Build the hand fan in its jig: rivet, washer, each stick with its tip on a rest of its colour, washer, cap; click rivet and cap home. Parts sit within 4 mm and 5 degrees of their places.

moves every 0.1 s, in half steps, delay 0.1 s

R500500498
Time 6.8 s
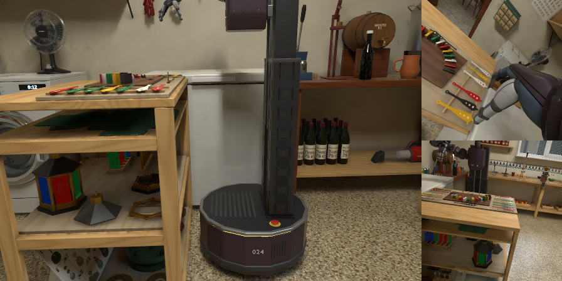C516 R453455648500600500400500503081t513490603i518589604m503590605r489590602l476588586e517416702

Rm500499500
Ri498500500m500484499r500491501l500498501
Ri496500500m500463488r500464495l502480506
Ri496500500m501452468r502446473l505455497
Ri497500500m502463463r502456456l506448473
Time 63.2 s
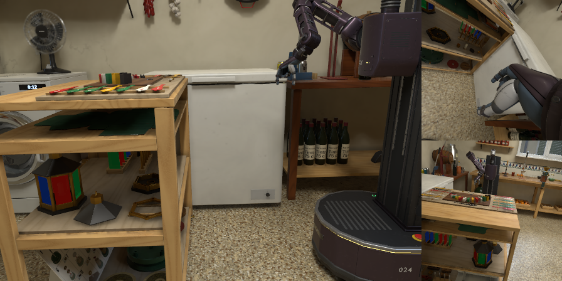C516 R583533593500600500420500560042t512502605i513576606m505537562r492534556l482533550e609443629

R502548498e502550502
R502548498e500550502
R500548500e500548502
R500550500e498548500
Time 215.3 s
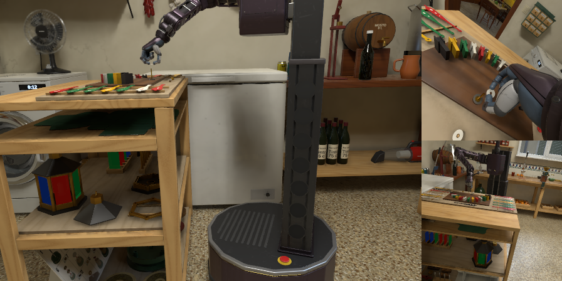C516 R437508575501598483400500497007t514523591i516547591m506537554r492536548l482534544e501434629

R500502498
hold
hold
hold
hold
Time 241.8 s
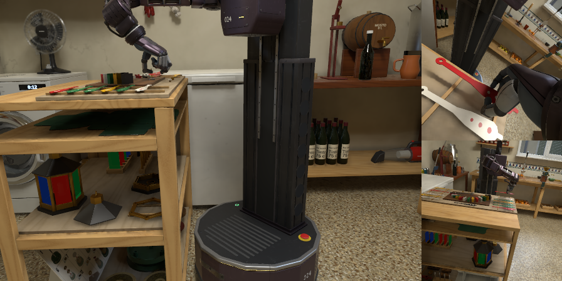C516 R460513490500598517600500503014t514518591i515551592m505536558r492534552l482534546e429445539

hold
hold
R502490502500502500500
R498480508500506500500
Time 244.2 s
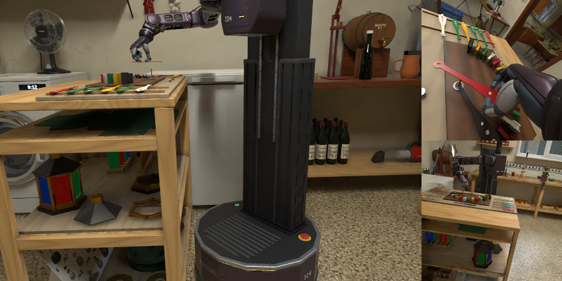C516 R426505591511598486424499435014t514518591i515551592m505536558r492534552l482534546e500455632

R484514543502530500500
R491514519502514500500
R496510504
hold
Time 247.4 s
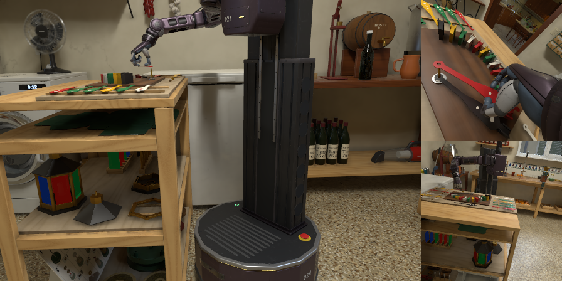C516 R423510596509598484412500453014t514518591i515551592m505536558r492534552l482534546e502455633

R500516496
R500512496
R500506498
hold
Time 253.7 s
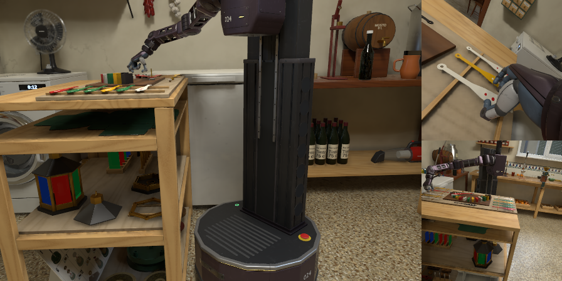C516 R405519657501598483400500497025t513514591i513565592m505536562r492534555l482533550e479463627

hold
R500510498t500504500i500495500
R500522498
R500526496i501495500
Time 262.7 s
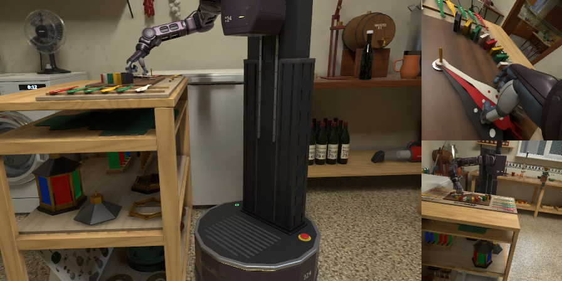C516 R419519594512598487425500433028t512510591i514565592m505536562r492534555l482533549e492460631

Rt500500499
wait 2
R500496498
R500488496t501500500e504504500
R500472494t502502500
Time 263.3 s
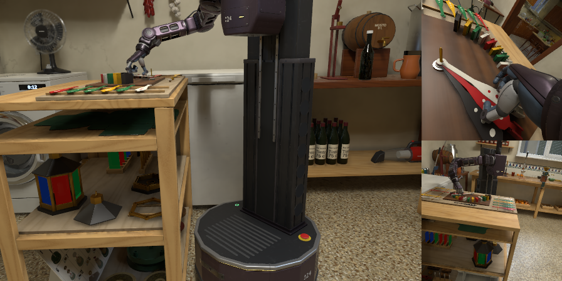C516 R419519594512598487425500433027t512511590i514565592m505536562r492534555l482533550e493460631

R502454492500498500500t502503500
R503446480500488500500
R506444458500472500500t500502500
R506456430500454500500t499501500
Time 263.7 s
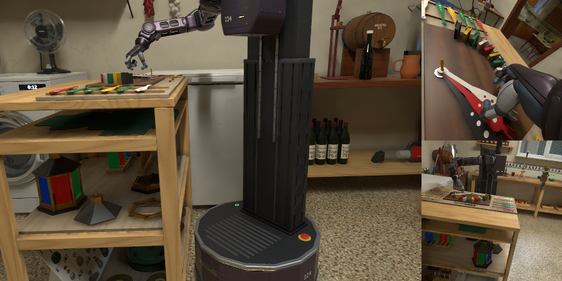C516 R420509590513598488431500428025t514513590i514565592m505536562r492534555l482533550e492457631

R510472401500436500500
R511486383500424500500
R514494371500416500500
R516498369500414500500
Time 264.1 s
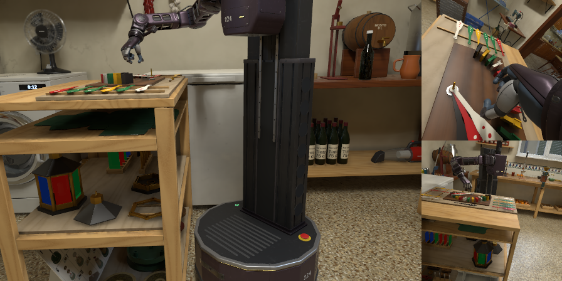C516 R422505570516599495472500404024t513514590i514565592m505536562r492534555l482533550e476455627

R516500369500416498500
R516500367500416500500
R516500369500414500500
R518500369500414500500
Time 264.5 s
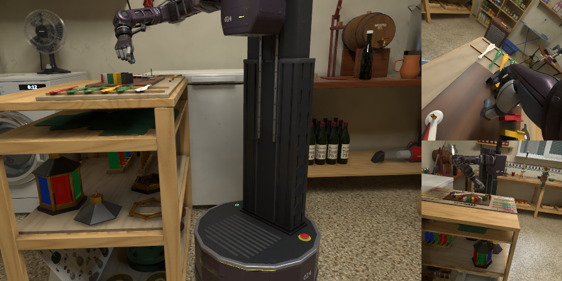C516 R425506546516598505528501404024t513514590i514565592m505536562r492534555l482533550e452447613

R518500371500416498500e388456360
R520500369500416500500e401462344
R518498369498416500500e420468332
R520500369498414500500
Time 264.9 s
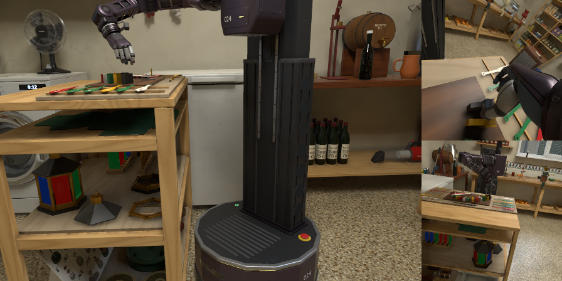C516 R428506524512598513571501429024t513514590i514565592m505536562r492534555l482533550e432440583

R520502371498414500500
R521512377500418500500e481506317
R522528389500426500500e503494313
R517542413500442500500e521488341
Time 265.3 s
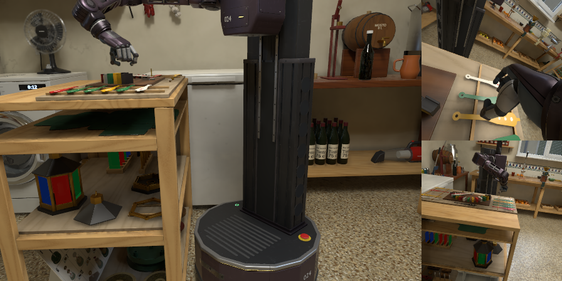C516 R431507500505598518597499477024t513514590i514565592m505536562r492534555l482533550e427440548

R512552439498458502500e523506378
R506550466498476502500e520516429
R503538488
R502522498
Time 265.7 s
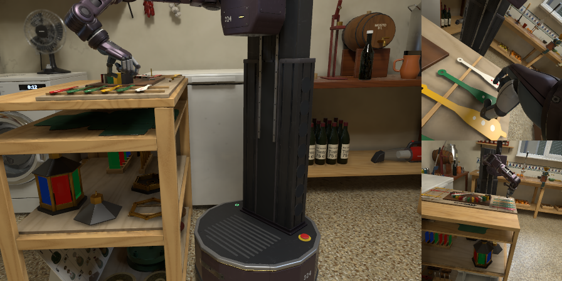C516 R433517490500598518600499503024t513514590i514565592m505536562r492534555l482533550e431442530

R502508500
hold
hold
hold
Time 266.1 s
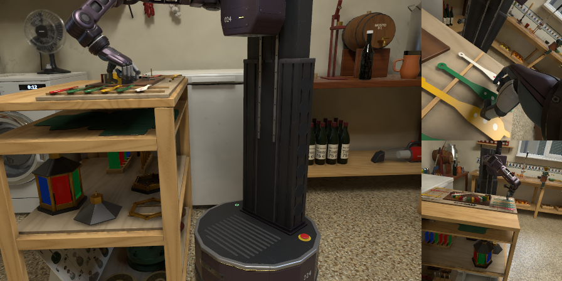C516 R433519490500598518600500503024t513514590i514565592m505536562r492534555l482533550e431443530

hold
hold
R504498502
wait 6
R504512500t500504500i500495500
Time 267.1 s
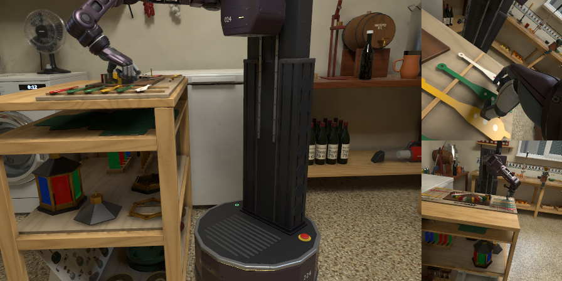C516 R433519490500598518600500503024t513514590i514565592m505536562r492534555l482533550e431442530

R504526500
R504528500i500495500
R502520500498500502500t501502500i501495500
Ri501495500
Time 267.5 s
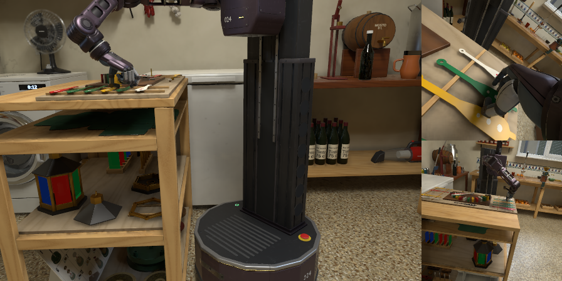C516 R433524490499599517600500503016t514518591i514558592m505536562r492534555l482533550e431446529

Rt500498500i501495500
Rt499496500i500495500
Ri500495500
Ri501495500
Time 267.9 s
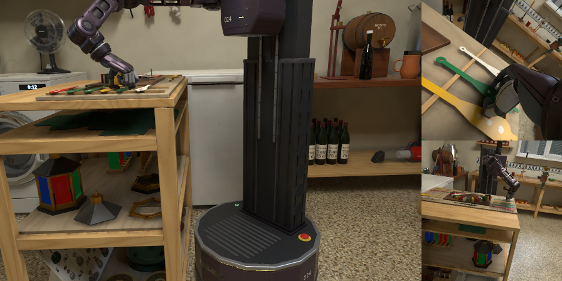C516 R433524490499599517600500503017t513515590i515553592m505536562r492534555l482533550e431446530

Ri501495500
Ri500495500
Rt500501500i500499499
Rt500503499i500499498m500500498r500500499l501500499
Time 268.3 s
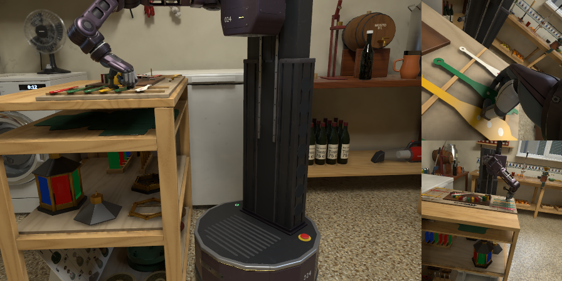C516 R433524490499599517600500503016t513515590i515549592m505536562r492534555l482533549e431446530

R502498500t501504499i501498498r500500498l501501498
R502490500m500500497
R504478500t500502500r500500498e495496510
R504464500i500497499m500500498l500500499
R504456500r500501498e497474510
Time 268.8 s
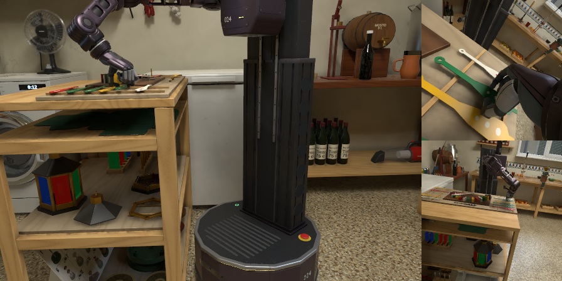C516 R434520490499599517600500503014t514516591i516550592m505536559r492534553l482534547e431444532

R502454500e500462504
R502458500e502462500
R502474500e502476498
R502488500
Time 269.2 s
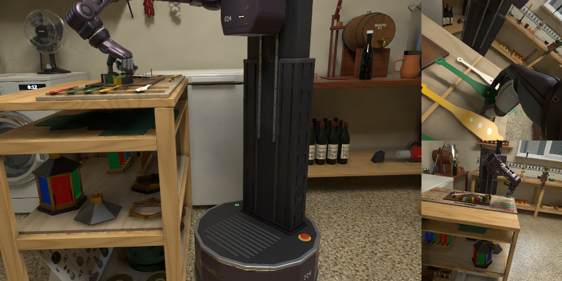C516 R433513490499599517600501503014t513516591i515550592m505536558r492535551l482533547e431438532

hold
hold
hold
R502490502500502500500
R503482510500506500500
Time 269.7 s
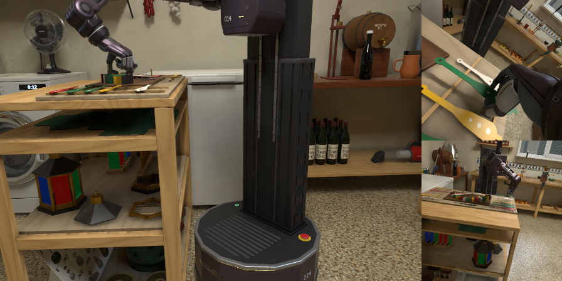C516 R433512490499599517600500502014t513516591i515550592m505536558r492535551l482533547e431437532

R498468528500520500500e487486553
R493460552500534500500e483478589
R485466585500554500500e482488633
R482480607500568500500e492500667
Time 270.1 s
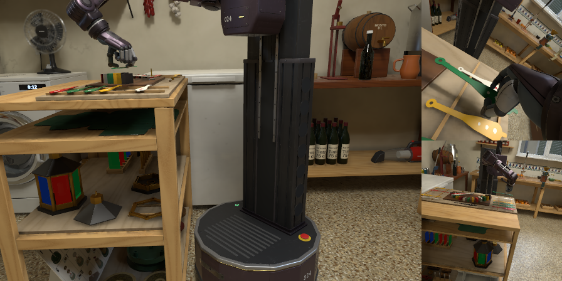C516 R431506502504599517597501476014t513516591i515550592m505536558r492535551l482533547e428434548

R481492623500578500500e509520692
R479496627500582500500e531534694
R480498629500584500500
R480498629500582500500
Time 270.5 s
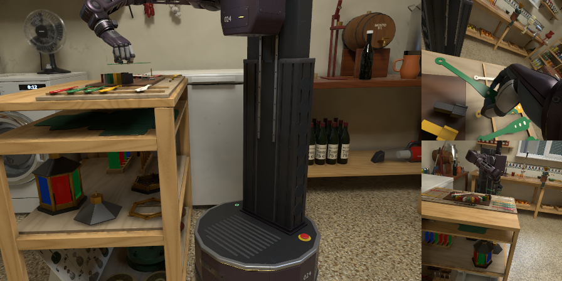C516 R427505523511599513575500434014t513516591i515550592m505536558r492535551l482533547e433439585

R480498631500582500500
R480498631502582500500
R480498631502584500500
R480500631500584500500
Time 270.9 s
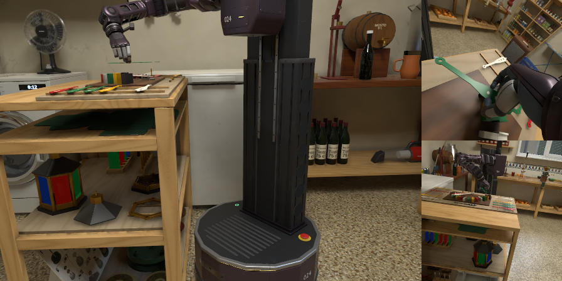C516 R423505548515599505530500404014t513516591i515550592m505536558r492535551l482533547e452448613

R480500631500584500500
R480500629502582500500
R481498625502580500500
R481500621502576500500
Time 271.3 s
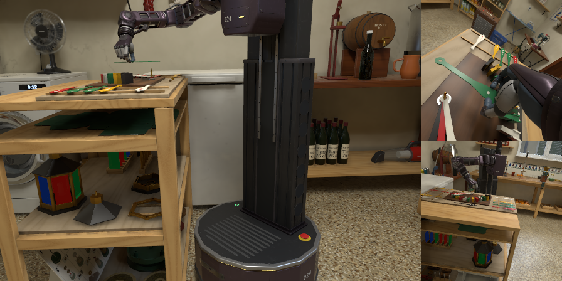C516 R418504576516599495468500405014t513516591i515550592m505536558r492535551l482533547e474456626

R484506603500566500500
R488512575500548500500
R493516545502530500500
R495514520502514500500
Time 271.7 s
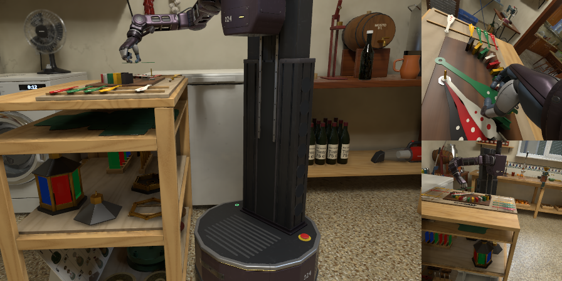C516 R416507589514599490442500419014t513516591i515550592m505536558r492535551l482533547e485458630

R498510504
hold
hold
hold
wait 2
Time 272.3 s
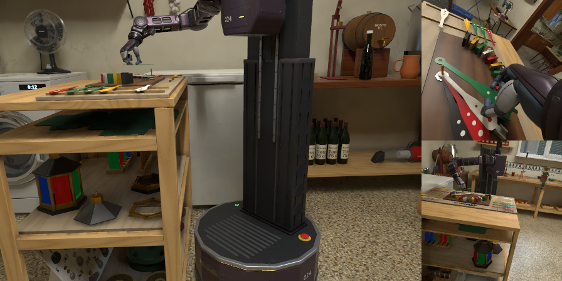C516 R416508590514599491441500419014t513516591i515550592m505536558r492535551l482533547e486458630

R498498494
hold
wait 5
R498508498500502502500
R498516498
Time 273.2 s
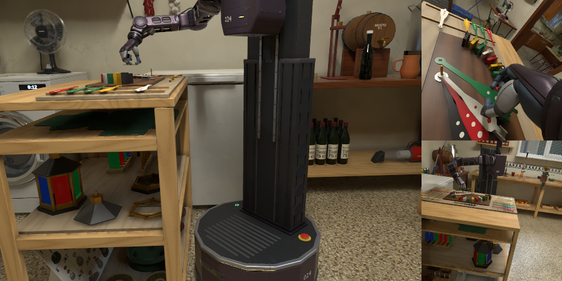C516 R415508589513599491441500419014t513516591i515550592m505536558r492535551l482533547e485458630

R498518498
R500516496
R500516496
R500518498
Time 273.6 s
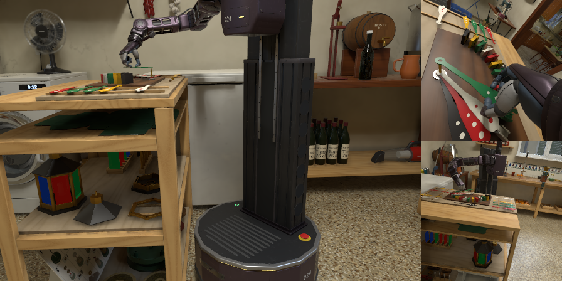C516 R415512589513599490441500420014t513516591i515550592m505536558r492535551l482533547e485459630

R500512498
hold
hold
hold
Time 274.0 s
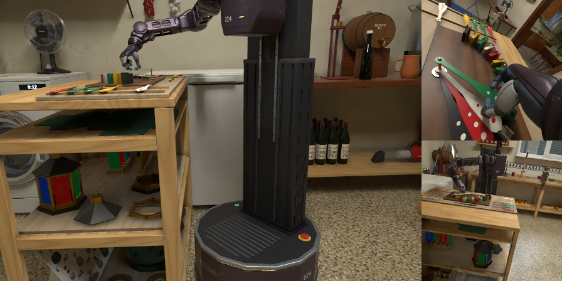C516 R415513589513599490441500420014t513516591i515550592m505536558r492535551l482533547e485459629

hold
R502508498502500502500
R502516498
R502524498502500502500
R500524498
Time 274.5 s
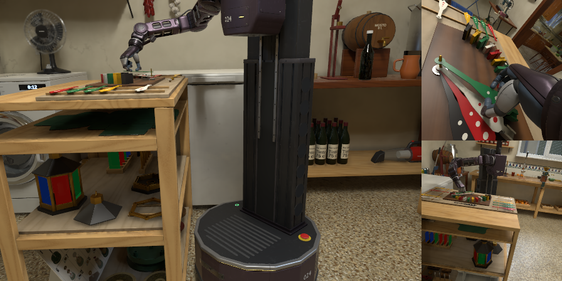C516 R415517589512599491441500420014t513516591i515550592m505536558r492535551l482533547e485459629

R500520498
R500512498
R500506498
hold
